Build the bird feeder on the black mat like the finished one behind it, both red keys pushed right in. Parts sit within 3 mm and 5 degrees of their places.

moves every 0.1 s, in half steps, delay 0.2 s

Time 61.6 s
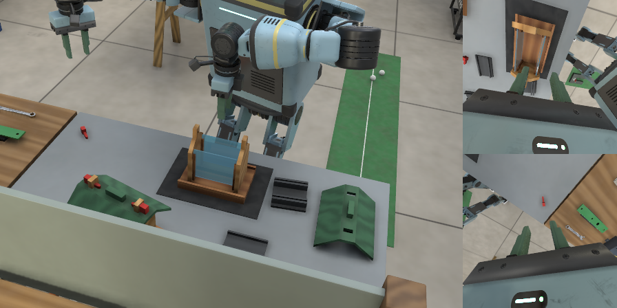C541 R402686563500600500417500444040e396664632 L508700524499600500528500596044e581635501

R499544502e486546500 L498544499e485616467
R502534504497500501500e487542501 L501536503e485608474
R502524504e491538499 L501526503497500501500e484598480
R502508501497500501500e494522498 L500512500496500502500e484574488
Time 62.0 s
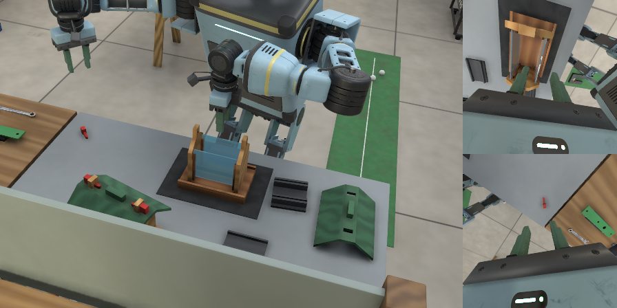C541 R402698562501600502417502444040e393674631 L507712524501600502528498596044e578661492

R500496500 L498500499e492540495
hold
hold
hold
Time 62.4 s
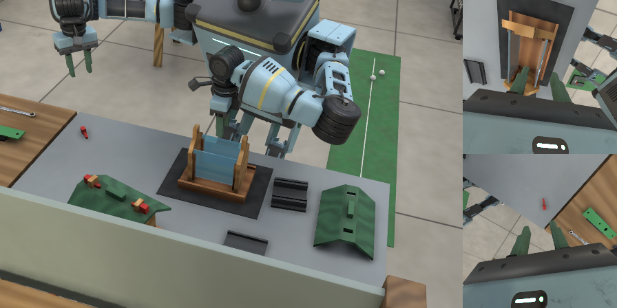C541 R402701563501600500417501444040e391679631 L508715524499600500528500596044e575677489

hold
L517484492500492500500e523470500
L535464482500482500500e547454501
L560450469500470500500e569464503
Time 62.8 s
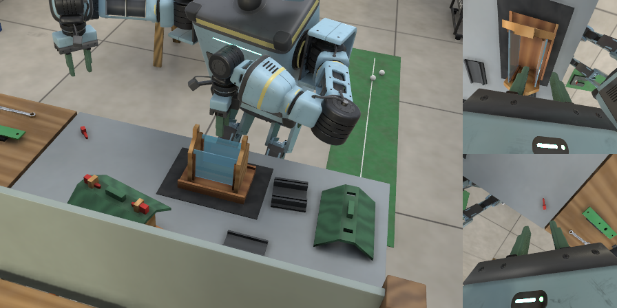C541 R402700563501600500417501444040e392679631 L508715524499600500528500596044e575677490

L578448459500460500500e588478506
L593476450500452500500e606494512
L603510445501446498500e625512519
L607534442501444498500
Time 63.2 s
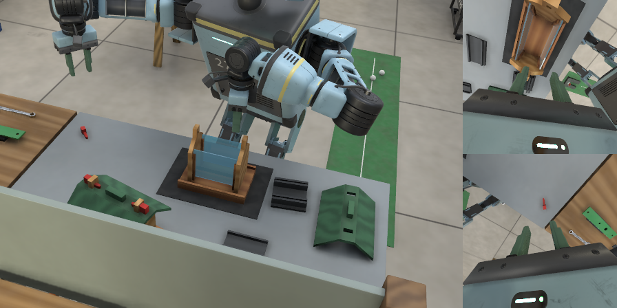C541 R402700563501600500417501444040e392678631 L519705518499600500507500600044e590669490

L607540442498442499500
L609544443499442497500
L609544443501444498500
L607544442500444500500
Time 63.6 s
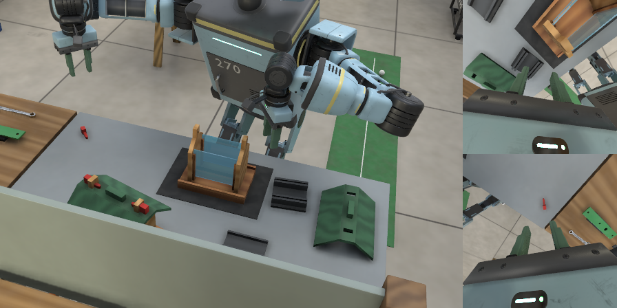C541 R402700563501600500417501444040e392679631 L540709507499600500470500596044e617674497

L607544442498444499500
L607544442499444497500
L607544442499444497500
L602542446498446499500
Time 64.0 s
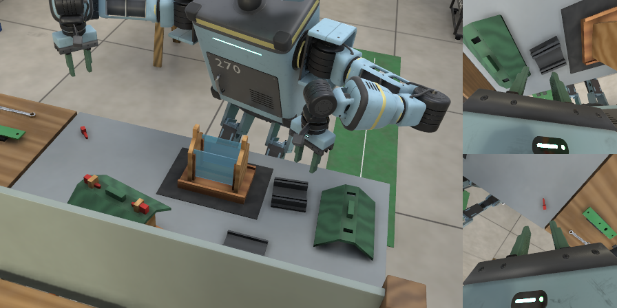C541 R402700563501600500417501444040e392679631 L564719494499600500433499574044e640680512

L595538451500450500500
L571530462500462500500
L548520473498476499500
L523510486498488499500
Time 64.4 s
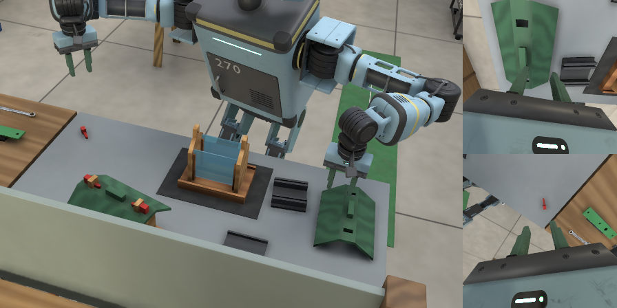C541 R402700563501600500417501444040e392679631 L589729480499600501407499536044e652681525

L507502497
hold
hold
hold
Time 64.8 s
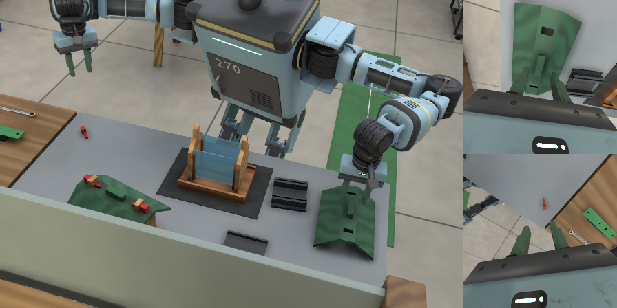C541 R402701563501600500417501444040e392679631 L596732477499600500403499524044e654681528

hold
L498500499
hold
L498500499
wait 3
L502512501
L503526502
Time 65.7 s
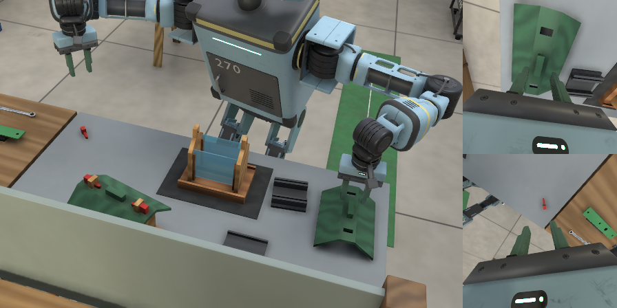C541 R402701563501600500417501444040e392679631 L595732477500600500403500525044e653681528

L504536500
L503540499499498502500
L502534501
L502526501
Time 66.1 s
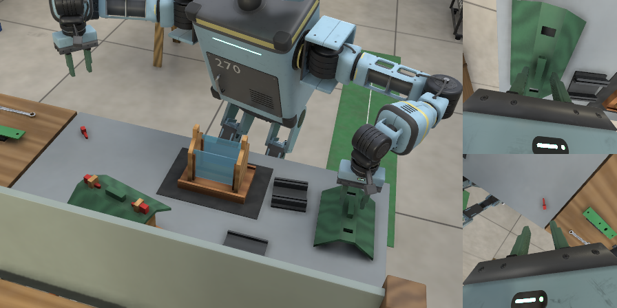C541 R402701563501600500417501444040e392679631 L596738477500600500403500524044e654681528

L500514500
hold
hold
L500500500
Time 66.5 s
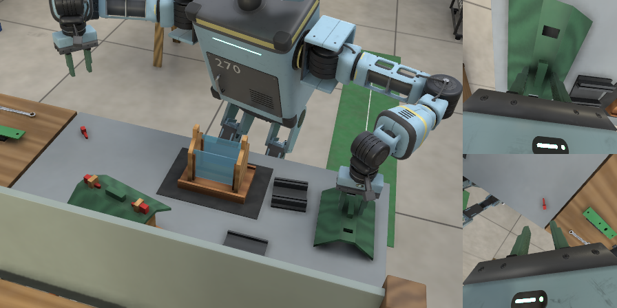C541 R402701563501600500417501444040e392679631 L596743477499600500403499524044e654681528

L500500500498500499460
L500500500500500500460
L500500500500500500461
hold
hold
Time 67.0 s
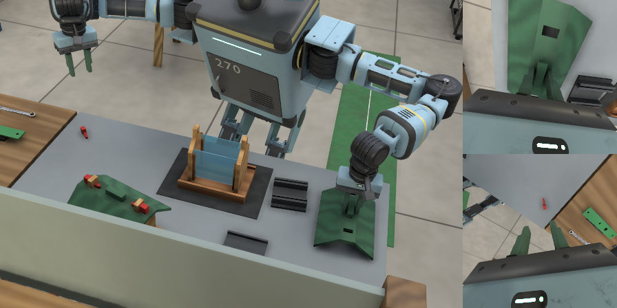C541 R402701563501600500417501444040e392679631 L596743477499600499403499524017e654681528

hold
L500496500
L497478501500502500500
L491456504500506500500
L469434511500516500500
L445418520500526500500
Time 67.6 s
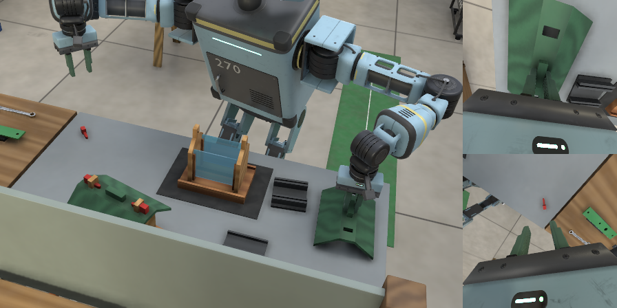C541 R402701563501600500417501444040e392679631 L596741477499600499403499524016e654681528

L429414526501536498500
L420416533501540498500
L418418533500542500500e450486440
L418416533502542501500e446476440
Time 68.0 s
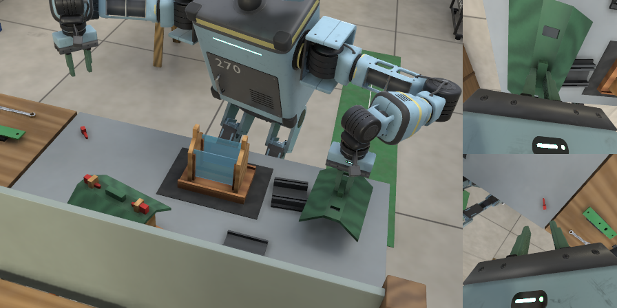C541 R402700563501600500417501444040e392679631 L586724481499600499409500542016e650681523

L416416532502542501500
L415418534500542500500
L415416534500542500500e417460443
Re500502500 L415424534500544500500e420440459
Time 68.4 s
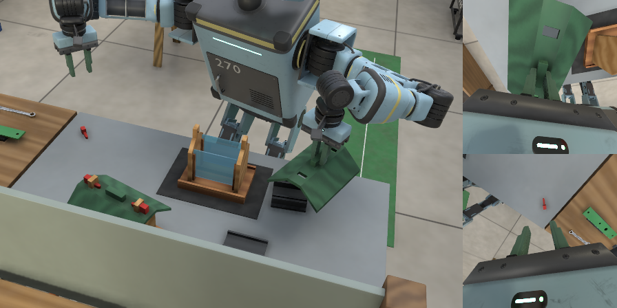C541 R402701563501600500417501444040e392679631 L567706488499600500427500569016e637677509

L408446537502546501500e424428471
L403474541502548501500e421438476
L398498542500552500500e408462473
L392518543500556500500e398484471
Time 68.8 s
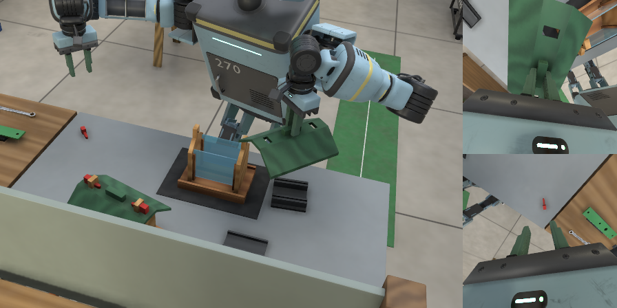C541 R402701563501600500417501444040e392679631 L548690496500600500454500589016e620665500

L389526546500558500500e393492475
L391530545501556503500e393498482
L402538540501550503500e401510488
L417544535499542502500e413516492
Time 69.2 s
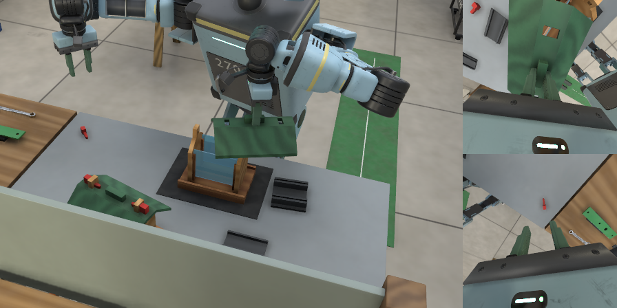C541 R402700563501600500417501444040e392679631 L525692506501600500495500600016e598659494

L446548523500528500500e444522495
L472538511502514501500e473516497
L491524504
L500506500
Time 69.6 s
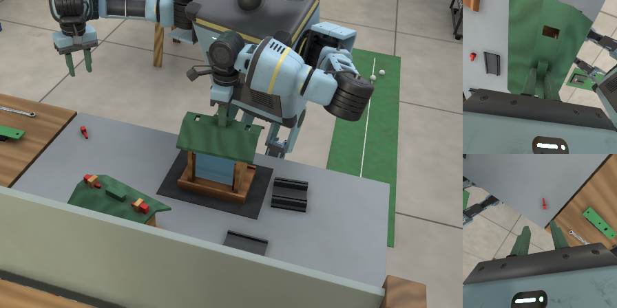C541 R402700563501600500417501444040e392679631 L507701514500600499526501596016e579661492

L503500499499500502500
hold
hold
hold
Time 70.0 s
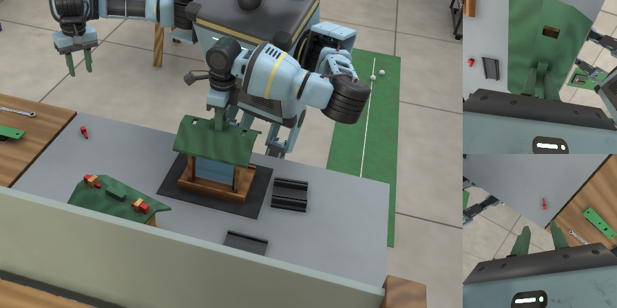C541 R402700563501600500417501444040e392679631 L506705514499600500528500596016e578663491

L501502503
L504506505
L504508505
L503510502500498500500
L502510501
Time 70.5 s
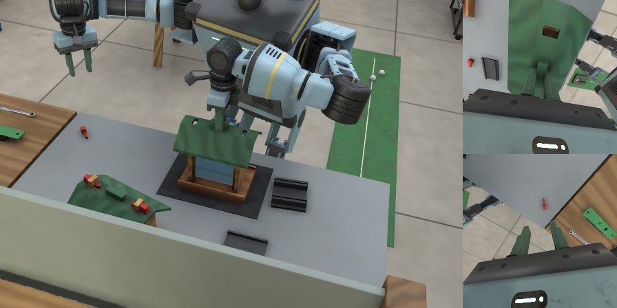C541 R402701563501600500417501444040e392679631 L506705515499600500528501596016e579663491

L500510500
L500510500
L500510500
L500510500
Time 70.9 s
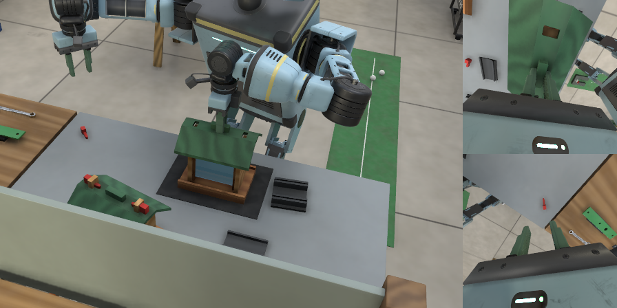C541 R402701563501600500417501444040e392679631 L506707515499600500527501596016e579664491

L500512500
L500512500
L500510500
L500510500
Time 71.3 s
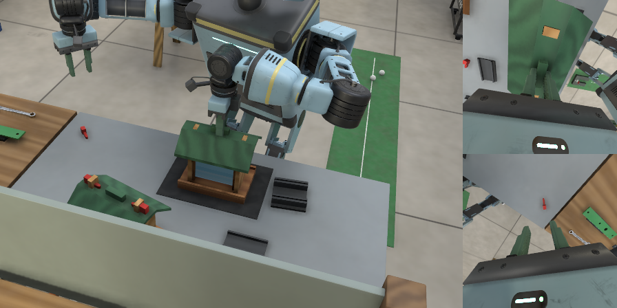C541 R402701563501600500417501444040e392679631 L506710515499600500527501596016e579666491

L500510500
L500510500
L500510500
L500510500
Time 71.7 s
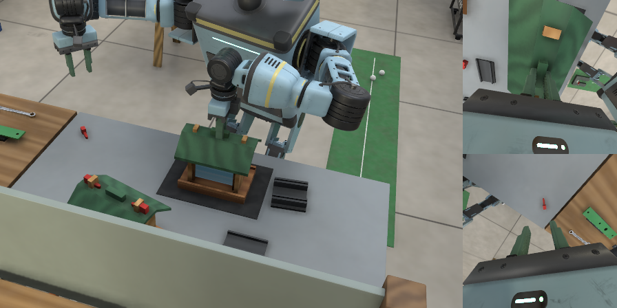C541 R402701563501600500417501444040e392679631 L506713515499600500527501596016e579667490

L500510500
L500510500
L500506500
L500502500
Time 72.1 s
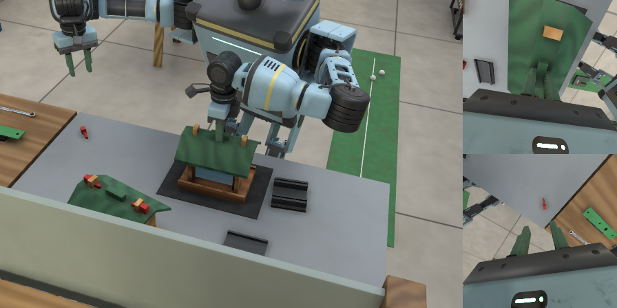C541 R402701563501600500417501444040e392679631 L506715515499600500527501596016e579668490

hold
hold
L500502500500500500525
hold
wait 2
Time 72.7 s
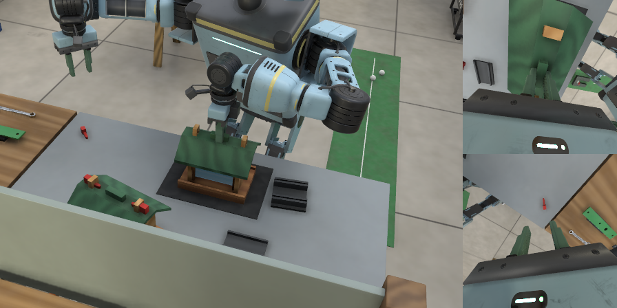C541 R402701563501600500417501444040e392679631 L506716515499600500527500596021e579669490

L500490500
L500468500
L500452493500492500500
L502450478498478499500
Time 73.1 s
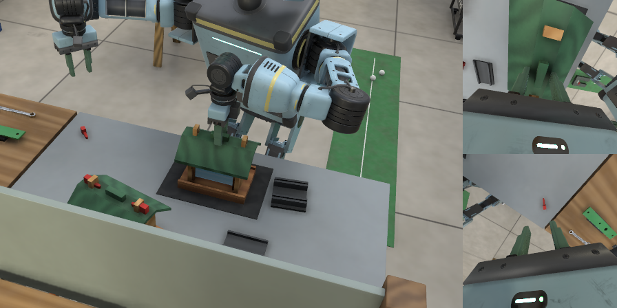C541 R402701563501600500417501444040e392679631 L506715515499600500527500596041e579669490

L502462459498460499500
L504480441500444500500
L506500430500432500500e521492501
L507520429498428499500
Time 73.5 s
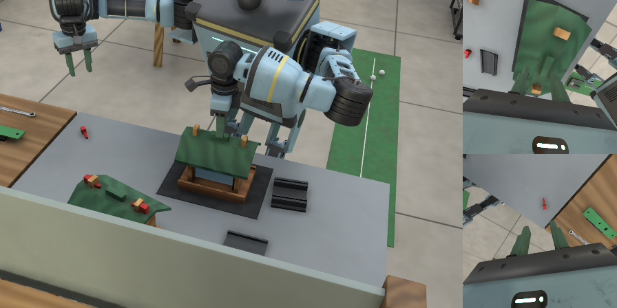C541 R402700563501600500417501444040e392679631 L507705510500600499511501599041e580664491

L505532428498428499500
L506540426500426500500
L506542426499426502500
L506544426497428501500
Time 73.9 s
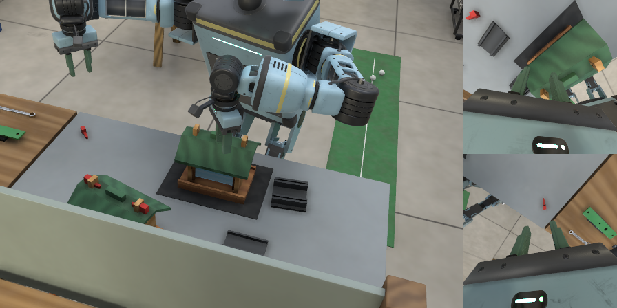C541 R402701563501600500417501444040e392679631 L508707497500600500466500594041e584665491

L505546428498428499500
L505546428498428499500
L504546427497426501500e494514498
L505546428497426501500
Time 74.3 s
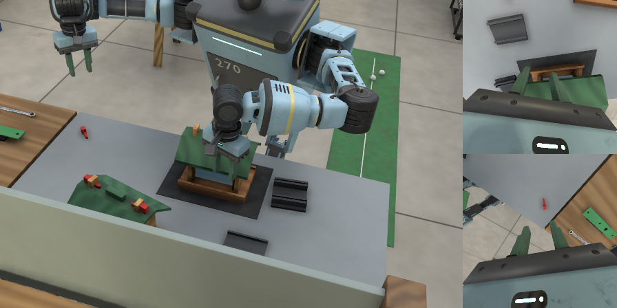C541 R402700563501600500417501444040e392679631 L509718478500600500417500555041e585669490

L505546428498428499500
L505548428498428499500
L505546425497426501500
L505546428497426501500
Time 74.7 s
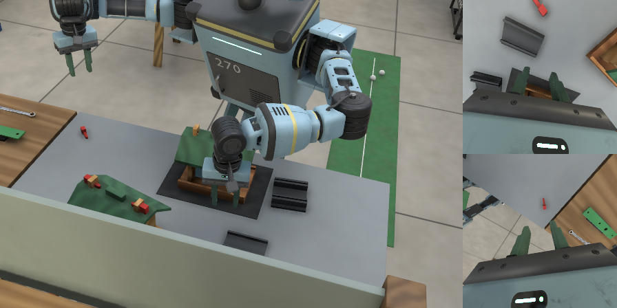C541 R402701563501600500417501444040e392679631 L510728462501600501400501502041e582674490

L506544430497430501500
L504540434497434501500
L503534443498444499500
L502526459498458499500
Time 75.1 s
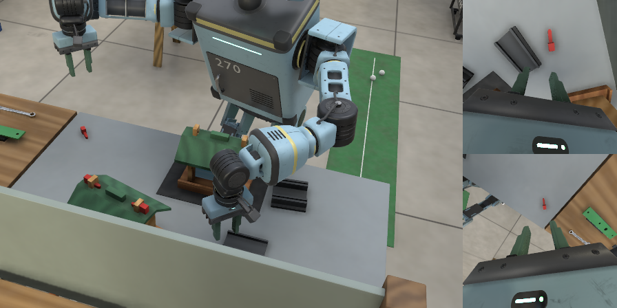C541 R402701563501600500417501444040e392679631 L512739446500600501414500449041e575679490

L500514474497474501500
L500506488
hold
hold
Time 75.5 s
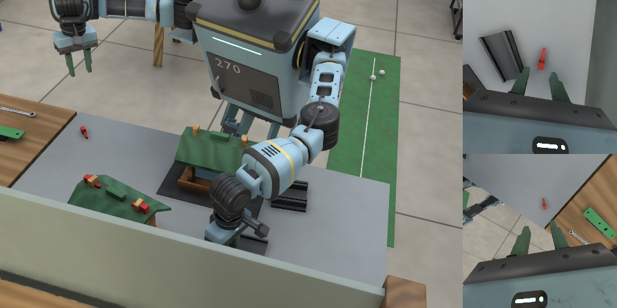C541 R402701563501600500417501444040e392679631 L512744436500600500436500423041e566683491

hold
L499512502
L499526502
L499538502
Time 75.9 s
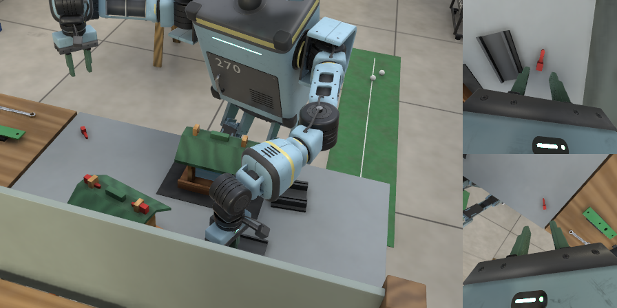C541 R402701563501600500417501444040e392679631 L512745436500600500436500423041e566684491

L497540501
L499536502
L499528502
L500516500
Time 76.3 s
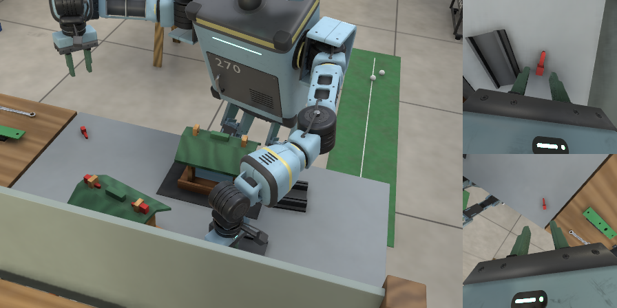C541 R402701563501600500417501444040e392679631 L512752436500600500436500423041e565687491

hold
hold
hold
hold
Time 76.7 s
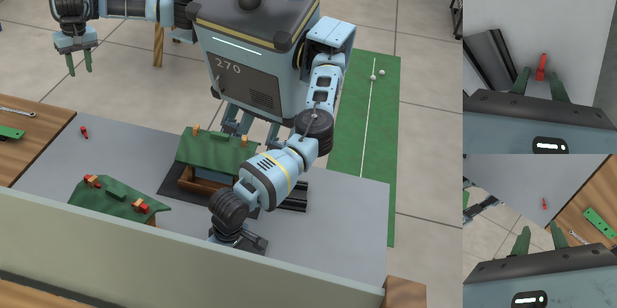C541 R402701563501600500417501444040e392679631 L512756436500600500436500423041e565689492

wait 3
L502500501500500500460
hold
L500500500
hold
hold
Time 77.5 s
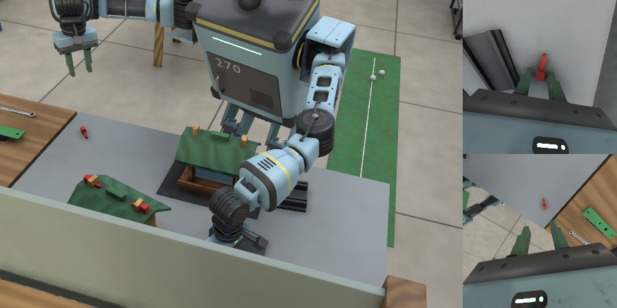C541 R402701563501600500417501444040e392679631 L512756436500600500436500423024e565689491

hold
L501488503500502500500
L501464506500506500500
L507446519500522500500
